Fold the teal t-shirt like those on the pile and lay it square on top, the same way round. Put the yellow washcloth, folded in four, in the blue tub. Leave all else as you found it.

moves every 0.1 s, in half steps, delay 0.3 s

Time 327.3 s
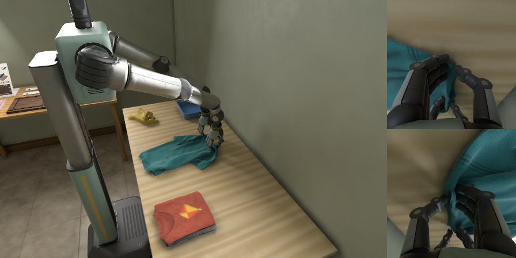C535 R531716515500600506406502466016t500482645i523516647m500516647r477516647e485600468 L520716546504600496594498534012t500516645i523486646m500486647r477486647e454601551

R494484497501500499500t500498500i500503500m500502500r500502500 L492484500501500499500t500503500i500498500m500498500r500498500
R493484498t500495500i500505500m500505500r500505500 L494482500t500505500i500495500m500495500r500495500
R494484497501500499500t500498500i500502500m500502500r500502500 L494484497t500502500i500497500m500498500r500497500
R494482497t500495500i500505500m500505500r500505500 L494482497500500497500t500505500i500495500m500495500r500495500
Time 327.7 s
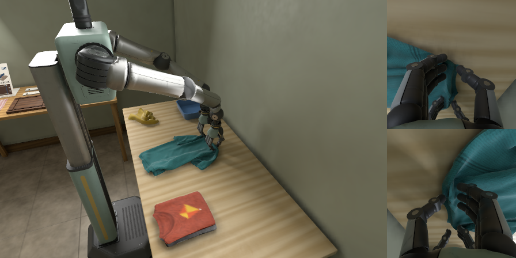C535 R531714514502600506406504466024t500478645i523520647m500520647r477520647e488597464 L519713547505600496594497534021t500520645i523482646m500481647r477482646e454597557

R494482497t500498500i500502500m500502500r500502500 L493482498t500503500i500498500m500498500r500498500
R493480498500500497500t500495500i500504500m500504500r500504500 L493480501t500505500i500495500m500495500r500495500
R496484498m500503500r500503500 L492486500t500505500i500495500m500495500r500495500
L496492498i500496500r500496500
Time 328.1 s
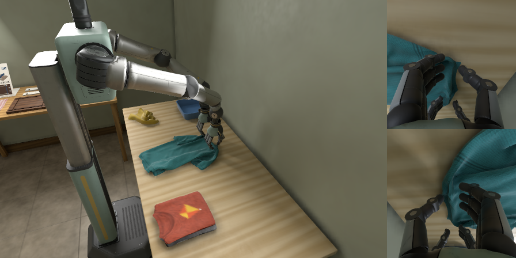C535 R531710514502600507406504466032t500474645i523525647m500524647r477524647e491594460 L519710546506600497594495534029t500524645i523477647m500477647r477477646e454594562

Rt500499500
R497498497
hold
hold
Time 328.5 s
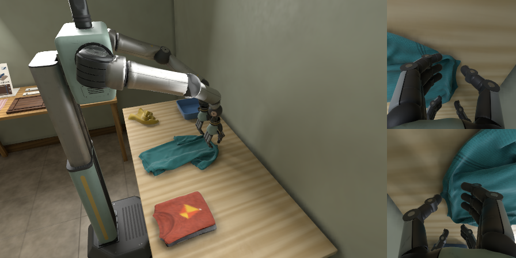C535 R530708514504600507406506466039t500471645i523527647m500527647r477527647e492592459 L519708546506600497594495534038t500529645i523473647m500473647r477473647e454593563

hold
hold
R497498500
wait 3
R493488487500492500500r500501500 L488488505500506497500
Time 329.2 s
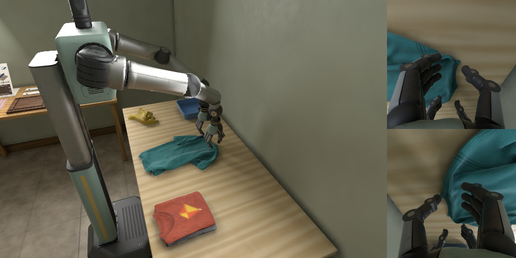C535 R530708514503600507406506466039t500471645i523528647m500528647r477528647e492592459 L519708546506600497594495534040t500530645i523472647m500472647r477472647e454593563

R490476474501484499500t500499500i500501500m500501500 L477476513502514496500t500501500i500499500m500499500r500499500
R489464461502476496500 L465464524502524496500
R485456451502470496500r500501500 L457458527502532496500i500498500r500498500
R482454448502466496500t500498500i500502500m500502500r500502500 L451456529502534496500t500501500m500499500
R481458450503466497500i500501500m500501500r500501500 L451460526502534496500t500502500m500499500
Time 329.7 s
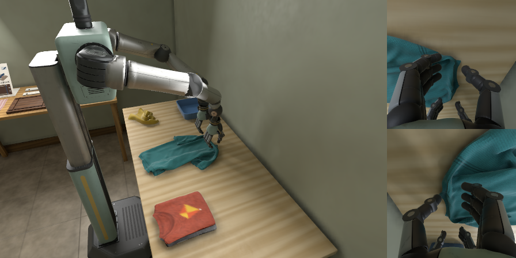C535 R529705511504600508409507459040t500470645i523528647m500528647r477528647e497587451 L516705548508600497596493527040t500530645i523472647m500472647r477472647e452588573

R482466451503466497500t500498500i500502500m500502500r500502500 L452466525502534496500i500499500m500498500r500499500
R482474454500466497500r500501500 L455472522502534496500i500499500r500499500
R479478454499464499500 L455478522503534500500
R479480457497464500500r500501500e503484462 L455480522503534503500e478484532
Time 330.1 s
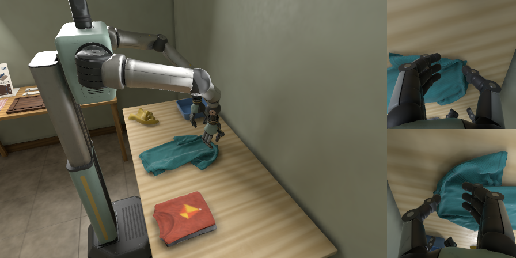C535 R526696500505599510422510438043t500469645i523529647m500529647r477529647e502577435 L506697554511599496599489502042t500531645i523470647m500471647r477470647e446578588

R481482455494466500500e503488465 L455482522503534503500e473488530
R479482457494466500500e501492469 L454484521503534503500t500501500i500499500r500499500e475488529
R478482458494466500500 L455484519504534504500e478486523
R476484457496466501500t500499500i500501500m500501500e498490469 L457484518504534504500e479492522
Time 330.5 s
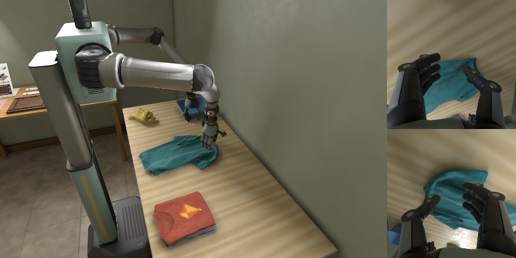C535 R522692490503599510442510419045t500468645i523530647m500530647r477530647e503572426 L497692559510599495597489476044t500532645i523470647m500470647r477470647e440573597

R478486458496466501500e497502465 L457484518506534503500e482492519
R479488460494466500500e496504466 L455488517506534503500m500499500e477494522
R476488459494466500500 L455488517503534503500
R475488461494466500500r500501500 L455490517503534503500e481494518
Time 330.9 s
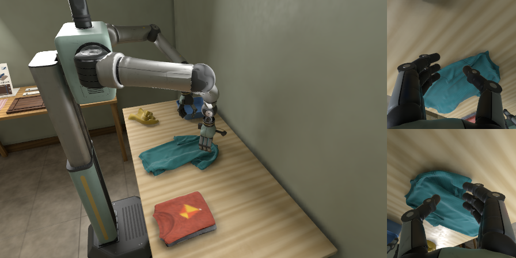C535 R518689481501600507464507407045t500468645i523531647m500531647r477531647e502570418 L488689564506600495587492452045t500532645i523469647m500469647r477469647e435570602

R476490462496466498500e495496477 L456492514504534504500e484496515
R476492465497466500500e494502470 L456492511504534504500t500501500i500499500r500499500e481498515
R477494467496468501500e495502474 L460492510503532503500e478500515
R476498468496472501500e498500486 L461498508503528503500e480508513
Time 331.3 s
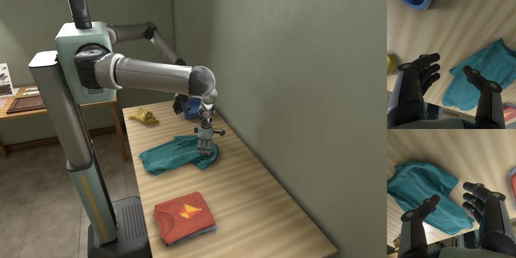C535 R513687473500600503490503401046t500467645i523531647m500531647r477531647e501569411 L478687568503600497572495431046t500532645i523469647m500469647r477469647e429569607

R482496478497478500500 L473496506504522502500e488506508
R486498485497484500500 L479500506503516500500e491508505
R492498491 L489498502e494508503
Le500504500
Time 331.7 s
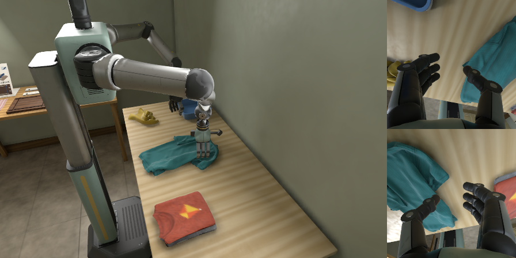C535 R508686466500600501512501401046t500467645i523531647m500531647r477532647e500568406 L470686570501600499555499416046t500533645i523468647m500469647r477468647e425569610

R499500499500500500500
hold
hold
hold
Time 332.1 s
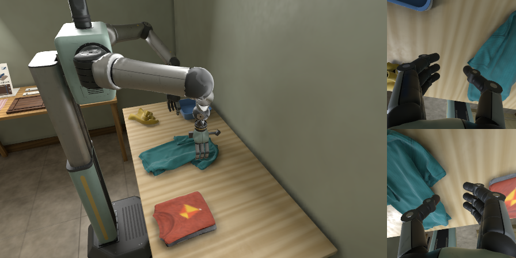C535 R507686464500600500517500402046t500467645i523531647m500531647r477532647e500569406 L468686571501600500550499414046t500533645i523468647m500469647r477468647e424570611

R497500500 L499500499
R497502500
L499500499
hold
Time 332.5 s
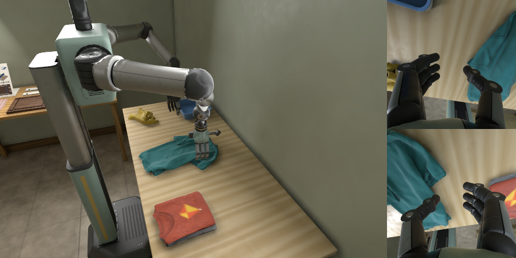C535 R507686465500600500517500402046t500467645i523531647m500531647r477532647e500568406 L468686570501600500551499414046t500533645i523468647m500469647r477468647e424570611

hold
hold
R498500504500506500500 L499498487500492500500
R500502511501516499500r500499500 L498500474500484500500
R501506516501524499500 L499504460500474500500
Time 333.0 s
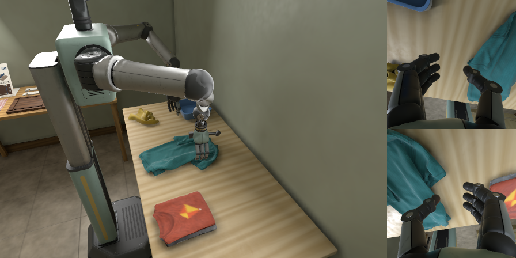C535 R507686465500600500517500402046t500467645i523531647m500531647r477532647e500569406 L469686570501600499551499414046t500533645i523468647m500469647r477468647e424570611

R502510520501530499500i500499500m500499500 L501506450499466499500t500499500i500501500r500501500
R501516521501534499500 L501510448499462499500
R501518521501534499500t500501500 L498514450499460499500
R501520518501534499500 L499518455499460499500
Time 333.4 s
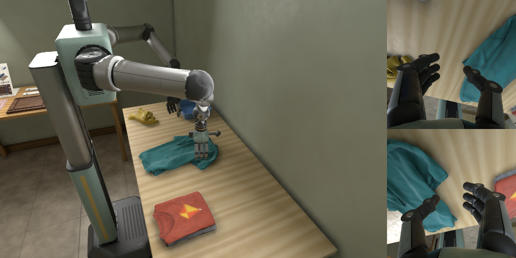C535 R508688468500600501501501400046t500467645i523531647m500531647r477531647e501571408 L469687563501600499566499425046t500533645i523468647m500469647r477468647e427572608

R501520518503534500500 L499522457499462499500m500501500
R498524515503534500500i500499500m500499500r500499500 L499524463499462499500
R501526513501534499500 L500526465499462499500
R500530511501534499500t500501500 L500528470499462499500
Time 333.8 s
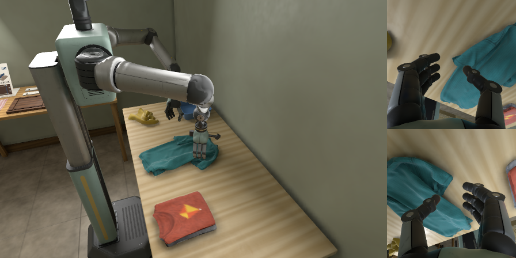C535 R508692472501600502475502403045t500468645i523530647m500530647r477531647e501576411 L469691553502600499585498447046t500532645i523469647m500469647r477469647e432579604

R500530511501534499500i500499500m500499500r500498500 L498530474500462497500
R498530510503534497500 L498532477500462497500t500499500i500501500m500501500r500501500e511532479
R498532507503534497500t500502500i500499500m500499500 L498534480499462499500e508530482
R498534504501534499500 L498534486497462497500t500496500i500502500m500502500r500502500e502532485
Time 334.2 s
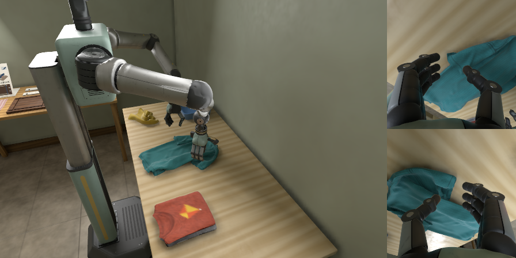C535 R509699475502600502451503413043t500468645i523530647m500530647r477530647e500582414 L469697546503600500596497473045t500532645i523469647m500469647r477469647e434586600

R498534504501532499500t500501500 L498536489499462499500t500499500i500501500m500501500r500501500
R499534501501524499500 L497538494499468499500
R497538500501514499500 L497540497499476499500
R497540500500506500500 L499542499
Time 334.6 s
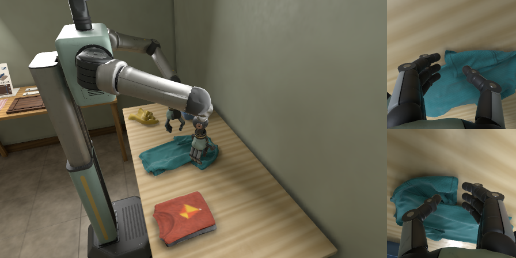C535 R509706477504600503431505428041t500470645i523529647m500529647r477529647e499589415 L469705543504600500600496502042t500530645i523470647m500471647r477470647e435592596

R499538499500502500500 L497542500
R499530499 L497534500501500499500
R499522499 L497526500
R497512500 L500512500
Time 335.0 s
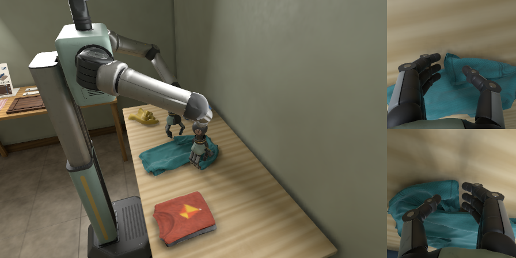C535 R509715477504600503426505433041t500470645i523529647m500529647r477529647e497595418 L469715543504600500599496513042t500531645i523470647m500471647r477470647e434599594

L497504500
hold
hold
hold
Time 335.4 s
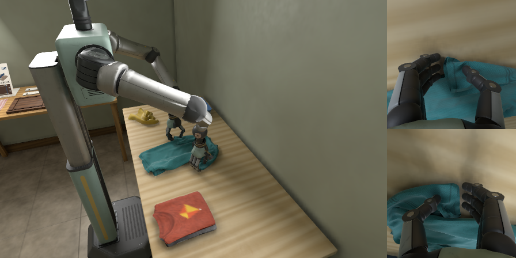C535 R509718477504600503426505433041t500470645i523529647m500529647r477529647e497597419 L469718543505600501599495513042t500531645i523470647m500471647r477470647e434601593

hold
R500496500
L500498500
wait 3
R499500501 L497500500
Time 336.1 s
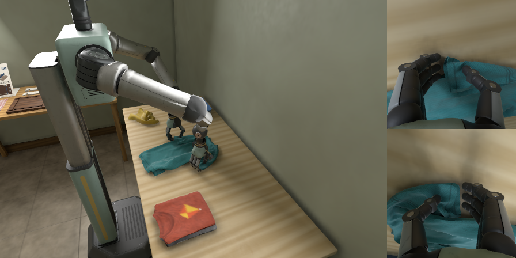C535 R509718477504600503426505433041t500470645i523529647m500529647r477529647e497596419 L469718543505600501599495513042t500531645i523470647m500471647r477470647e434601593

R499504501 L497504500
R497508500 L497508500
R497508500 L499508499
R500506500 L500508500
R500506500 L500506500
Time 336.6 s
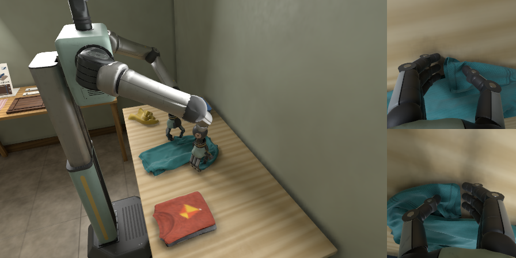C535 R509719477504600503426505433041t500470645i523529647m500529647r477529647e497597419 L469719543505600501599495513042t500531645i523471647m500471647r477471647e434601592

L500504500m500499500
hold
hold
Ri500499500
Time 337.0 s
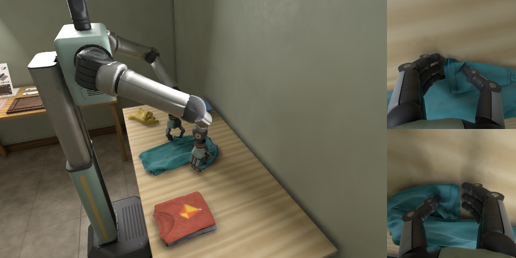C535 R509719477503600503426504433041t500470645i523529647m500528647r477528647e497597420 L469719543505600501599495513042t500531645i523471646m500471646r477471646e434602592

Rt500501500
R500504500t500505499i500498500m500498500r500498500 Lt500495499i500502500m500502500r500502500
Rt500509498i500495499m500495499r500495499 Lt500490497i500505499m500505499r500505499
Rt500513496i500493498m500493498r500493498 L499502501t500486497i500507499m500507499r500507499
R500502500t500509498i500494499m500494499r500494499 Li500507499m500506499r500507499
Rt500509497i500494499m500494499r500494499 L497502500t500491498i500506499m500506499r500506499
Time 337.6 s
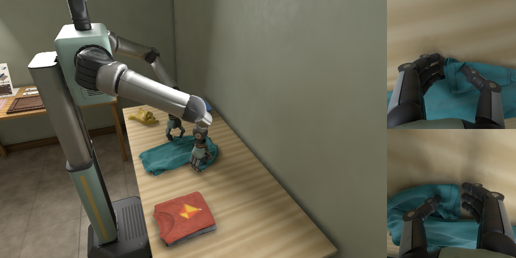C535 R509720477503600503426504433037t500473644i523528646m500528646r477528646e497597420 L469719543505600501599495513038t500528644i523471646m500472646r477471646e434602592

R497502500t500506499i500495500m500495500r500495500 Lt500494499i500505500r500505500
Rt500503500i500497500r500497500 L496502498t500498500i500503500m500503500r500503500
R497502500t500499502i500499501m500499501r500499501 L497502500t500501502i500501501m500501501r500501501
Lt500503502
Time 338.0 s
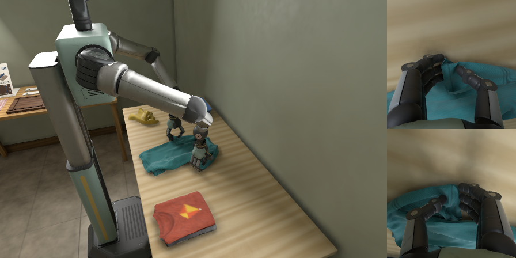C535 R509720477504600503426505433019t500484642i523520645m500521645r477520645e497598420 L470720543505600501599495513020t500517642i523479645m500479645r477479645e434602592

Rt500497502m500500501 L499504501t500503502
R499504501
Rt500498501
Rt500496501i500502501m500501501r500502501 L499504501t500505502i500498501m500498501r500498501
Ri500501501r500501501 Li500499501m500499501r500499501
Lt500505502
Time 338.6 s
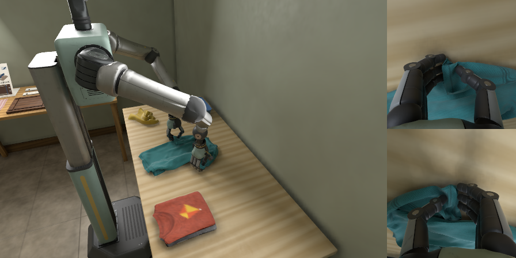C535 R509720477504600503426505433019t500482644i523519646m500519645r477519645e497598420 L469719543505600501599495513019t500517643i523480646m500480646r477481646e434602592

Rt500500501i500499501m500499501r500499501 Lt500503502i500499501m500499501r500499501
R497504500t500503499r500500501 L497504503t500498500i500501500m500501500r500501500
Rt500508497i500497499m500497499r500497499 Lt500493498i500504499m500504499r500504499
Rt500513495i500494498m500495498r500495498 Lt500490496i500506498m500506498r500506498
R499502501t500511497r500495499 L497502503t500490497
Rm500496499 L496502501i500504499m500504499r500504499
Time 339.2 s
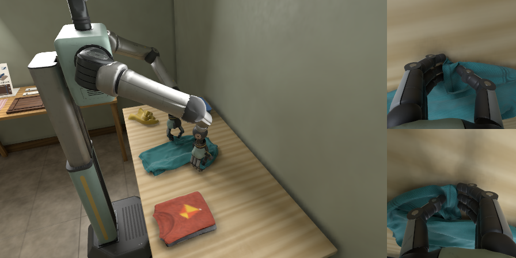C535 R509720477504600503426505433020t500481644i523518646m500519646r477518646e497598420 L469719543505600500599495513019t500518644i523481646m500481646r477481646e434602592

R497502500t500504499i500497500m500497500r500497500 Lt500495499m500503500r500503500
Rt500503499i500497500m500497500r500497500 L497502500i500503500m500503500r500503500
Rt500503499m500497500r500497500 Lt500497500m500504500
Ri500498500m500497500 L497504500t500496500i500502500r500502500
